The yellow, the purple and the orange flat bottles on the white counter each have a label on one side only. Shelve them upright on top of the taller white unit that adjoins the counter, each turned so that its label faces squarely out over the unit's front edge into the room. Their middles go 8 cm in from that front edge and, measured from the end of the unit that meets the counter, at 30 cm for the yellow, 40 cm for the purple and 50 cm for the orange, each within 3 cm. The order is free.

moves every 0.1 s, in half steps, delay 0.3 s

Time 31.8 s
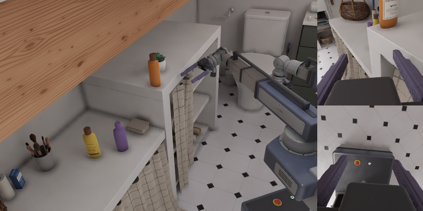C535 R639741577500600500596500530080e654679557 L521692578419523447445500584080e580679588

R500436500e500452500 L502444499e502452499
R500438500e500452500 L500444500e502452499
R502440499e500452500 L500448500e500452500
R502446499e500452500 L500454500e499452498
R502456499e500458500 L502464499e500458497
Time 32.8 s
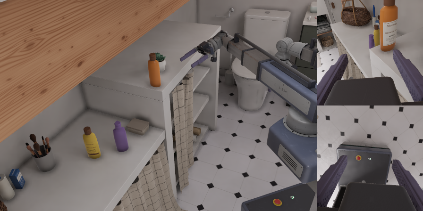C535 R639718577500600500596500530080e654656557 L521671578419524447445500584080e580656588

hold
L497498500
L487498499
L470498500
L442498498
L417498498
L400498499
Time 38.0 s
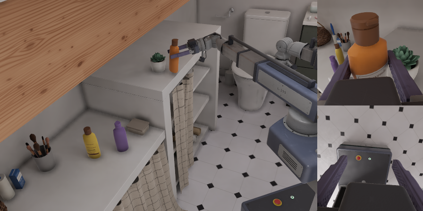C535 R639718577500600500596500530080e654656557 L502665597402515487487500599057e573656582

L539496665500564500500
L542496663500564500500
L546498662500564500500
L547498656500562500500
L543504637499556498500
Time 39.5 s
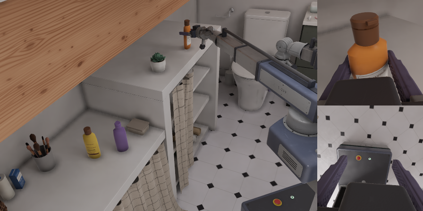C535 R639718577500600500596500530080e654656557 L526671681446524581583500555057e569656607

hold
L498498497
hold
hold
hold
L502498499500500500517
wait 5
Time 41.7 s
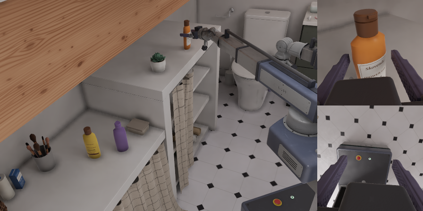C535 R639718577500600500596500530080e654656557 L529671675446524581583500555074e571656602

L455478411508512504500
L459482433508508504500
L466484450505506504500
L467486452505506504500
L465484449505506504500
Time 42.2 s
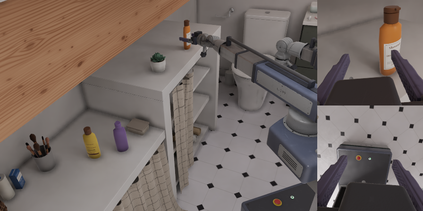C535 R639718577500600500596500529080e654656557 L526668653452519585587499549074e568656579

L464484447505506504500
L465484449505506504500
L464484447507506502500
L453480433508506504500
L437474410509506506500
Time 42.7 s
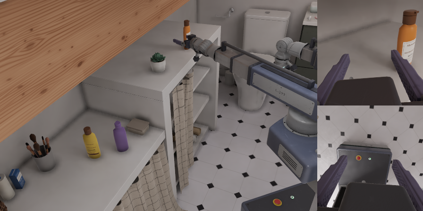C535 R639718577500600500596500530080e654656557 L517665641455514588589500545074e559656566

L424472392512504506500
L418472384511502505500
L416480381508502504500
L413490380
L413500380500500500500
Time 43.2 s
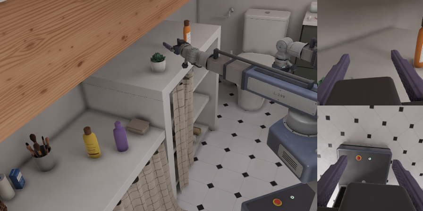C535 R639718577500600500596500530080e654656557 L502660620459506591591500541074e547656548

L414508382496498498500
L414516382493500498500
L414518385492500496500
L412520383492500496500
L415520384490500497500
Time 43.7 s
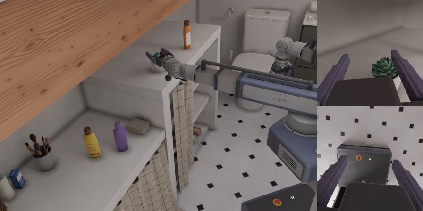C535 R639718577500600500596500530080e654656557 L480660590459506591591500541074e529656523

L415520384490500497500
L414518382492498496500
L415518384492498496500
L415518384492500496500
L414518382490500497500
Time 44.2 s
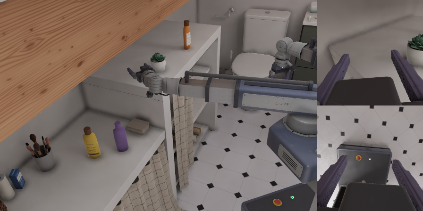C535 R639718577500600500596500530080e654656557 L459665561460514591592500540074e510656500

L414518382490500497500
L418518384490500497500
L416518385492500496500
L415518384492498496500
L414520382490498497500
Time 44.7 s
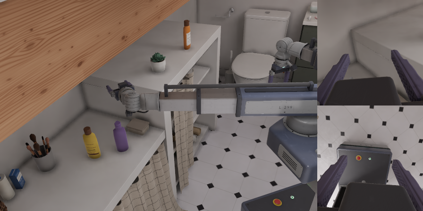C535 R639718577500600500596500530080e654656557 L437670531461522589592500540074e489656476

L421518389490500497500
L427516397492500496500
L444512420493500498500
L460508442
L479502468497500500500
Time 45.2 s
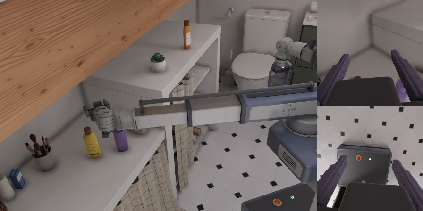C535 R639718577500600500596500530080e654656557 L416675503461530587591500540074e467656452

L491500487
hold
hold
hold
R501502502 L501498502
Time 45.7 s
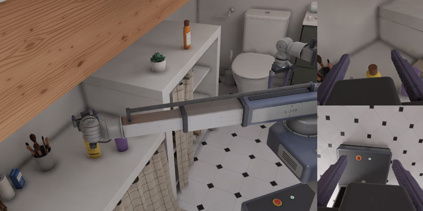C535 R639718577500600500596500530080e654656557 L408677492462533586591500540074e457656441

R501510502e500510500 L501506502e500510500
R501522502e500522500 L501518502e500522500
R503532500e500534500 L501530502e500534500
R503542500e500540500 L501540502e501540502
R501552502e500546500 L503550500e501546502
R501562502e498548501 L503560500e500548503
R501562502e500548500 L501558502e500548503
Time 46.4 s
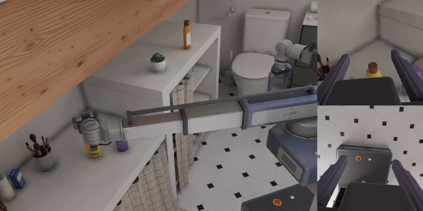C535 R639722577500600500596500530080e654660557 L408680492462533586591500541074e457660441

R502560499e500548500 L501552502e500548503
R500562500e500548500 L501550502e500548500
R500560500e500548500 L503550500e500548500
R501560502e500548500 L503550500e500548500
R503562500e500548500 L503552500e500548500
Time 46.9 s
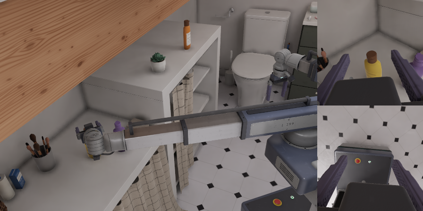C535 R639734577500600500596500530080e654672557 L408694492462534586591500541074e457672442

R503562500e500548500 L501552502e500548500
R501560502e500548500 L501550502e500548500
R501560502e498548501 L501548502e500548500
R501560502e500548500 L501550502e500548500
R501560502e500548500 L503552500e500548500
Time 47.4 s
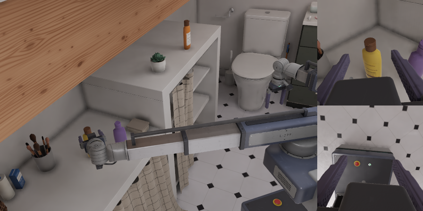C535 R639747577500600500596500530080e654684557 L408706492462534586591500541074e457684442

R500558500e500548500 L503550500e500548500
R500560500e500548500 L503550500e500548500
R502560499e500548500 L500548500e500548500
R503558500e500548500 L500548500e500548500
R501552502e500548500 L500542500e500548500
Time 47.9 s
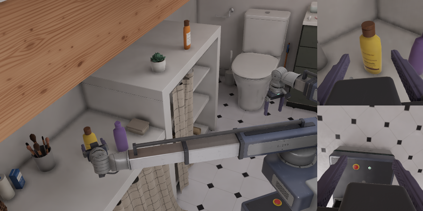C535 R639759577500600500596500530080e654697557 L409719492462534586591500541074e457697442

R501542502e498542501 L501532502e502542499
R501528502e500528500 L503520500e502528499
L503508500
hold
L501496502
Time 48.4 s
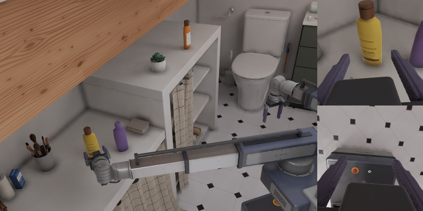C535 R639772577500600500596500530080e654709557 L408730492462533586591500541074e457709441

hold
hold
L495496516500498500506
L488496534
L476498562500498500500
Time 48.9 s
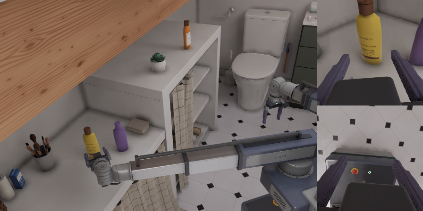C535 R639773577500600500596500530080e654710557 L409731492462533586591500541074e457710441

L466498582500496500500
L460498588
L465496580
L472496563
L480496547
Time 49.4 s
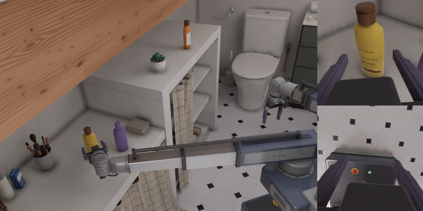C535 R639773577500600500596500529080e654710557 L403731505460533586590500543080e454710451

L487496529
L494496519
L498496511
hold
hold
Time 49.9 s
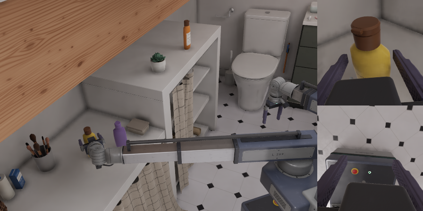C535 R639773577500600500596500530080e654710557 L397731518460533585590500543080e447710464

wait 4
L503496500
hold
hold
hold
L501496502500500500492
hold
hold
hold
L502498499500500500492
hold
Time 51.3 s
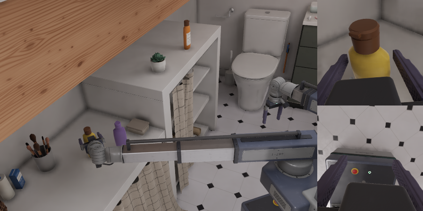C535 R639773577500600500596500530080e654710557 L397731519460533585590500543080e447710465

L502496499500500500492
L501496502
L501496502500500500492
hold
hold
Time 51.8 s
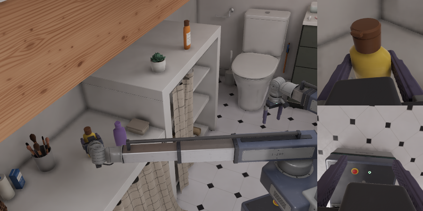C535 R639773577500600500596500530080e654710557 L397731518460533585590499543061e447710465

hold
hold
hold
L502496503
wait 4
R500494500 L501490502
R500486500e500488500 L501482502e500488500
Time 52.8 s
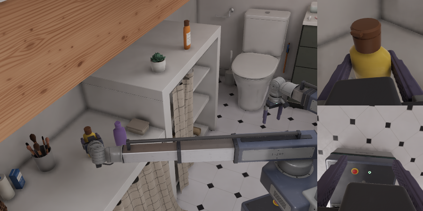C535 R639773577500600500596500530080e654710557 L397731519460533585590499543060e447710465

R503476500e500476500 L501470502e500476500
R503464500e500466500 L503460500e499466498
R503454500e500458500 L502450499e499458498
R500446500e500452500 L502442499e500452497
R500438500e500450500 L502434499e499450496
R500436500e500452500 L503434500e500452497
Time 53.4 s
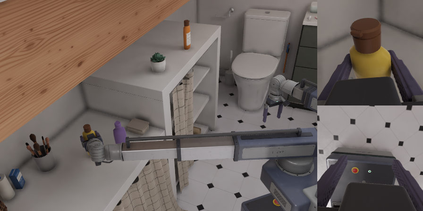C535 R639769577500600500596500530080e654706557 L397727519460532586590499543060e447706465

R503436500e500452500 L503436500e500452497
R503438500e500452500 L501440502497500500500e499452498
R503438500e500452500 L500442500e497452500
R501436502e500452500 L501442502e499452498
R501436502e498452501 L503442500e499452498
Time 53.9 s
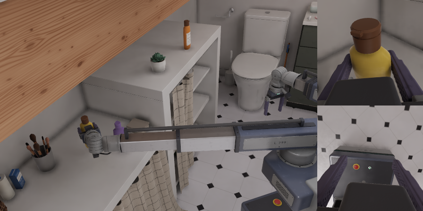C535 R639757577500600500596500530080e654694557 L397714519459531586590499543060e447694465

R501436502e500452500 L503442500e499452498
R502436499e499452498 L503442500e499452498
R502436499e499452498 L502442499e499452498
R502438499e500452500 L503444500e499452498
R501436502e498452501 L501440502e499452498
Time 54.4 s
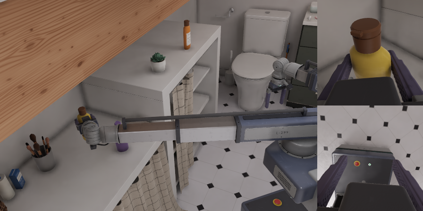C535 R639744577500600500596500530080e654681557 L397701519459531586590500543060e447681465

R501436502e498452501 L501442502e497452500
R501436502e500452500 L503442500e499452498
R503438500e500452500 L503444500e499452498
R503436500e500452500 L503442500e499452498
R503438500e500452500 L500442500e499452498
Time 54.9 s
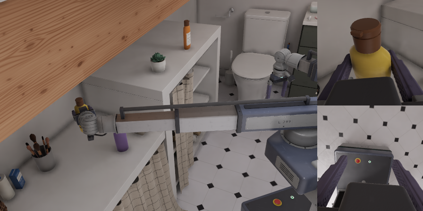C535 R639731577500600500596500530080e654669557 L397688519459531586590500543060e447669465

R500438500e500452500 L503442500e499452498
R500440500e499452498 L503446500e499452498
R501446502e500452500 L503450500e498452501
R503456500e500458500 L501460502e497458502
R503470500e500470500 L503472500e498470501
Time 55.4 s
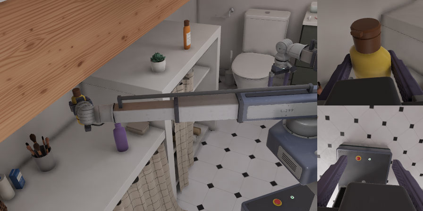C535 R639719577500600500596500529080e654656557 L397676519459531586590500543060e447656465

R503486500e500486500 L503484500e497486500
hold
hold
L503494500
L510484500505498504500
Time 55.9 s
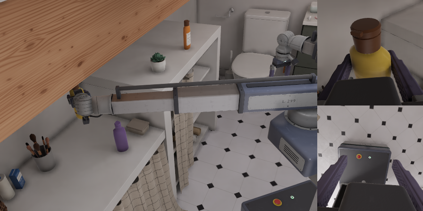C535 R639710577500600500596500530080e654648557 L397668519460532586590500543060e447648465

L521472502509496506500
L542466517512490506500
L560468535512482506500
L574478555508478504500
L580488563502476503500
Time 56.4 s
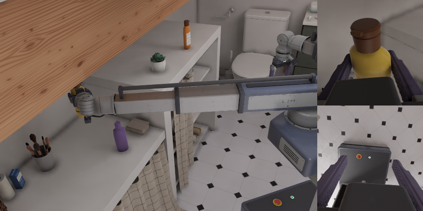C535 R639710577500600500596500530080e654648557 L399665519457528586589500545060e450648465

L582494564500474500500
R500498500 L583496566500474500500
L583496566500474500500
L582496564500476500500
L583496563500476500500
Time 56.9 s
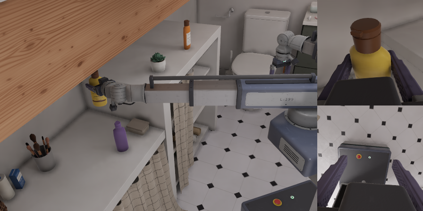C535 R639710577500600500596500530080e654648557 L417662533440523577579500562060e476648480

L582496562500476500500
L581498560500476500500
L578498559499476498500
L568496549500480500500
L555496542500484500500
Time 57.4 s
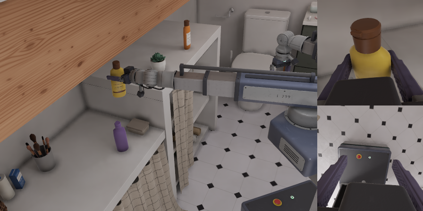C535 R639710577500600500596500530080e654648557 L437662548425523562564500577060e505648500

L546496533500488500500
L545498534502488499500
L548498535502488499500
L546498533500486500500
L546496533500486500500
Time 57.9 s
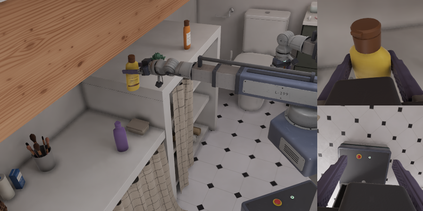C535 R639710577500600500596500530080e654648557 L452662559417523550552500586060e525648515

L549496536500486500500
L563498546500482500500
L580496555500478500500
L590494563501474502500
L592494564500474500500
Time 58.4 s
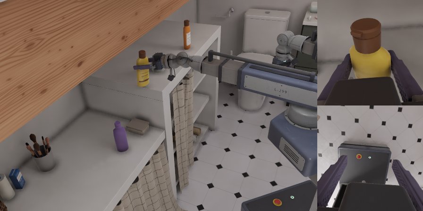C535 R639710577500600500596500529080e654648557 L463663568412523540541500591060e537648527

L592496564500476500500
L591498567500476500500
L589496571500476500500
L584496578500476500500
L575498586500478500500
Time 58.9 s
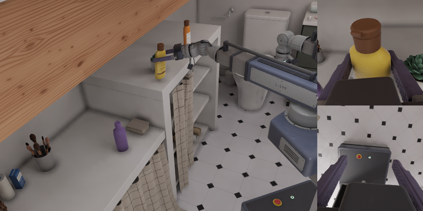C535 R639710577500600500596500530080e654648557 L485662584405523521521500598060e558648548

L561498597502480499500
L540498609500482500500
L519500617499486498500
L495506612499490496500
L480512594501494492500
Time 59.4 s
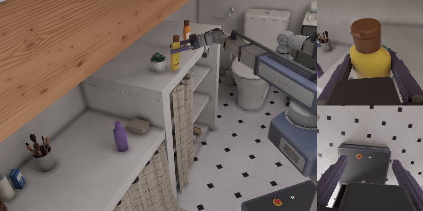C535 R639710577500600500596500530080e654648557 L504662605403523502502500600060e573648577

L474518563502496489500
L477518536502498489500
L483516517500500490500
L490512507501502492500
L496508501
